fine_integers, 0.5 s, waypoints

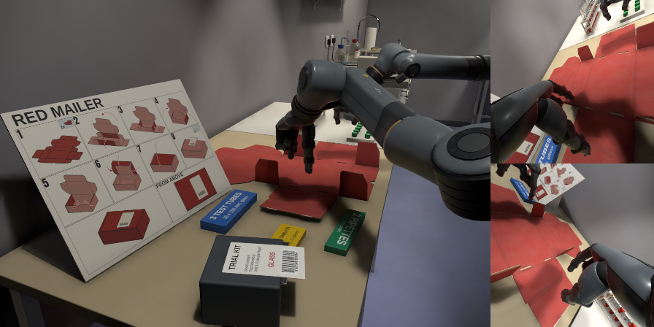R 537 -289 110, 12 -1 -99, 90 42 11, 21, tips 17 22 124, 26 75 125, 6 44 75, -13 40 66. L 585 67 94, -2 4 -100, -72 69 4, 59, tips 17 5 124, 28 -98 125, 6 -43 75, -13 -40 67. Base. Camera 354 868 404, 39 -85 -36, -91 -41 -1
53700,-28862,11016,16258,25549,855,2084,1689,2197,12378,2606,7479,12512,560,4383,7492,-1311,4027,6638,58506,6743,9365,12329,-28880,-716,5903,1694,495,12408,2824,-9779,12510,560,-4338,7511,-1312,-4041,6670,0,0,0

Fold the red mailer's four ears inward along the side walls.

49911,-24905,11246,8686,28122,1689,0,1840,4251,11851,2432,5057,11872,560,4367,7088,-1313,4027,6351,59321,-203,8944,2131,-31295,-769,6110,1694,695,12408,2817,-9845,12524,560,-4339,7522,-1319,-4053,6696,0,0,-2
